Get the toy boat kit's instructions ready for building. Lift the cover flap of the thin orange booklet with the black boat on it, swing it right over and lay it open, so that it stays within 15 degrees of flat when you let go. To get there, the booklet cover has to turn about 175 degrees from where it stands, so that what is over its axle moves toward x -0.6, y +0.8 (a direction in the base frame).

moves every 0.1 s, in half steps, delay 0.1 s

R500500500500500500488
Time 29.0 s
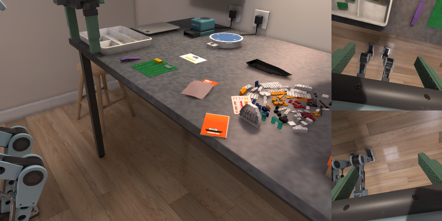C531 R454544395500600499559500419110e413477332 L436537506501600500558500419110e372494549

R515506498500504500500
R538516493500512500500
R562528489501522502500
R580534487501528502500
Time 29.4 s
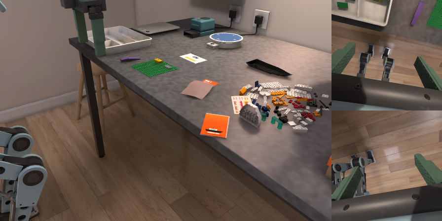C531 R462547394499600499551500414098e418477333 L436537506501600500558500419110e372494549

R589538484500530500500
R591540483502530499500
R591538483502530499500
R592538484502532499500
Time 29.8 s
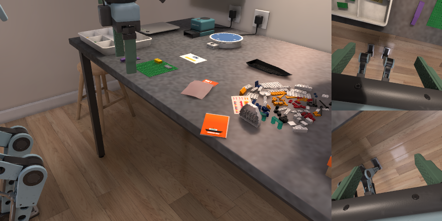C531 R482556390498600500530501405098e430482337 L436537506501600500558500419110e372494549

R592538484500532500500
R592540484500532500500e555522531
R592540484502530499500
R592538484502530499500
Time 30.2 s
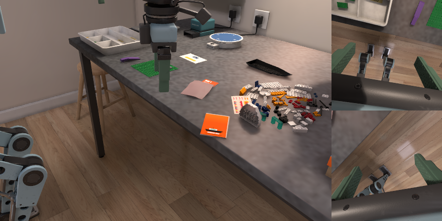C531 R502564387498600501507501400098e442487344 L436537506501600500558500419110e372494549

R592538484502532499500
R593538486501532497500
R589536486501530497500
R582534488502528499500
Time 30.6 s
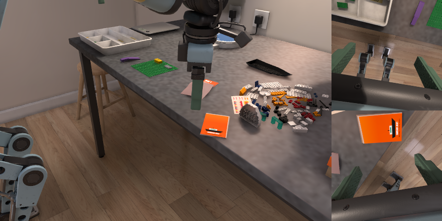C531 R519572384498600502486501401098e451492352 L436537506501600501558500419110e372494549

R570528491502522499500
R555522493502516499500
R534512497502510499500
hold
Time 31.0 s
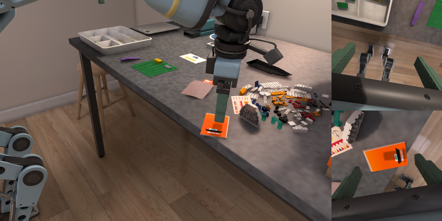C531 R533578382498600503470502405098e462501365 L436537506500600500558500419110e372494549

hold
R501498502499500498500
hold
hold
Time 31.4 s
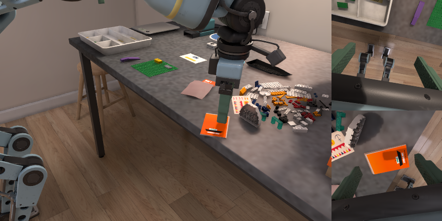C531 R534578382499600503470502405098e462501365 L436537506500600500558500419110e372494549

R492512503
R484530505498502501500
R478540507
R477542508498502501500
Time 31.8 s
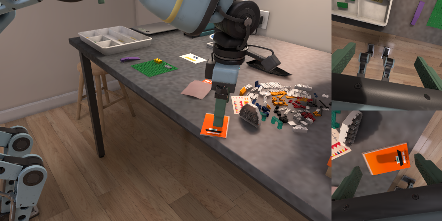C531 R531582383499600502469501405098e462501364 L436537506500600500558500419110e372494549

R483536506
R494526502
R499516498
hold
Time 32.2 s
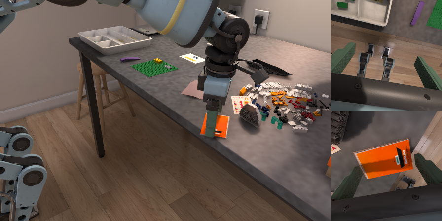C531 R528589384498600501468501405098e462503363 L436537506500600500558500419110e372494549

hold
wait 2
R499502503
R499506503
R499508503
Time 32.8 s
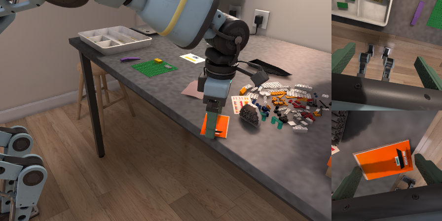C531 R528589384498600501469501405098e462503363 L436537506500600500558500419110e372494549

R500506500
hold
hold
R499498498
R499494498
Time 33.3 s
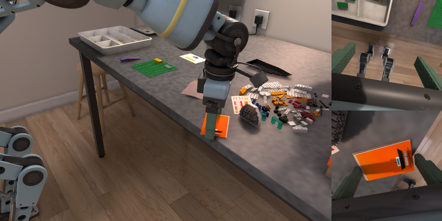C531 R528590384499600502469501405098e462503363 L436537506500600500558500419110e372494549

R500494500
R502498499
R502506499
R500512500
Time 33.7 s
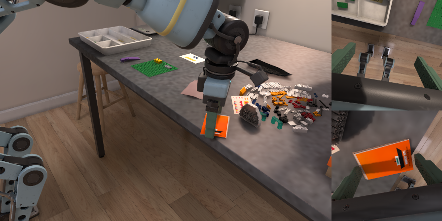C531 R528590384498600501469501405098e462503363 L436537506500600500558500419110e372494549

hold
hold
hold
R499506498498500501495
hold
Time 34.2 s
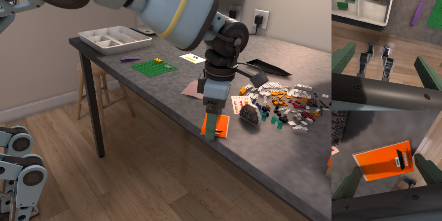C531 R528590384499600502468501405098e462503363 L436537506501600500558500419110e372494549

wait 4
R499504498
hold
hold
hold
R500502500
hold
hold
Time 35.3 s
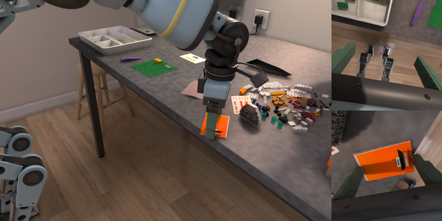C531 R529590384499600502468501405093e462503363 L436537506500600500558500419110e372494549

R499506498
R497510499497500502500
R498510501493500504500
R498512501493502507500
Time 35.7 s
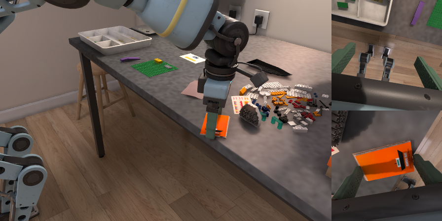C531 R529590384498600500468499405093e462503365 L435537506501600500558500419110e372494549

R497512499495502510500
R499512498497502514500
R499510498499504517500
R497508499499506517500
